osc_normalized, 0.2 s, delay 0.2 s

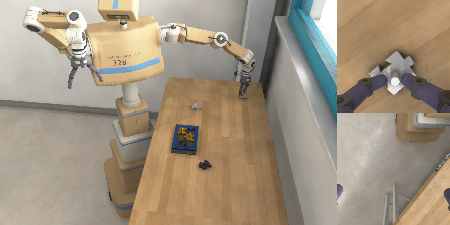R 304 -273 436, 0 0 -100, 0 100 0, 126, tips 0 -74 146, 0 74 147. L 186 742 34, 0 -1 -100, -47 88 -1, 16, tips 0 17 145, 0 -16 146. Base. Camera 1557 -345 1186, -73 29 -62, 37 93 -1

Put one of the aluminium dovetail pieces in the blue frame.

[0.000, 0.000, 0.000, 0.000, 0.000, 0.000, -1.00, 0.000, 0.000, 0.000, 0.000, 0.000, 0.000, 0.001, 0.000, -0.003, 0.000, 0.000, 0.000, 0.69, 0.000, 0.000, 0.000, 0.000, 0.000, 0.000, 0.000, 0.000, 0.000]
